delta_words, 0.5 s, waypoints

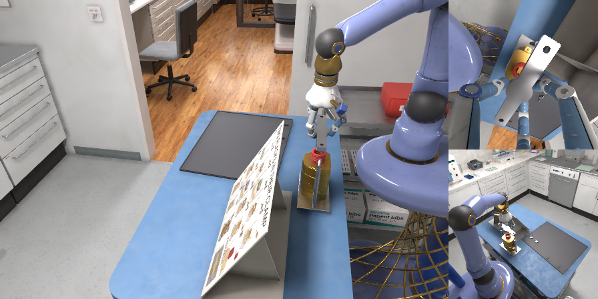R 248 545 860, 0 100 1, -97 0 24, 36, tips 0 -34 146, 19 11 145, -19 11 145. Base. Camera 779, -2 57 82, 100 4 0

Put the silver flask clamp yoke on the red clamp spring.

R right 1 down 13 near 4 tipaway 0 close 15t500527488i476481483m524479483
